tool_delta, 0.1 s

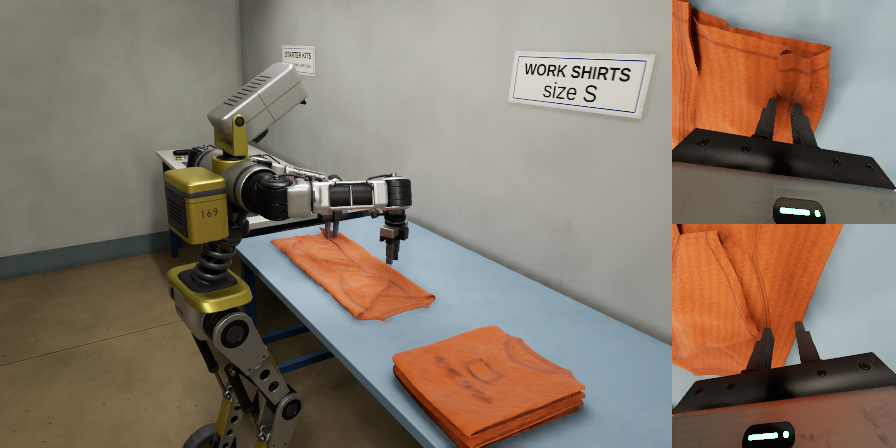R 199 652 1473, 0 100 0, 53 0 85, 30. L -3 701 1798, -4 100 -3, 86 5 51, 21. Base. Camera 724, 1 34 94, 100 -2 0

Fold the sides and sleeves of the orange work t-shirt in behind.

L500502500500500500499 B500500500
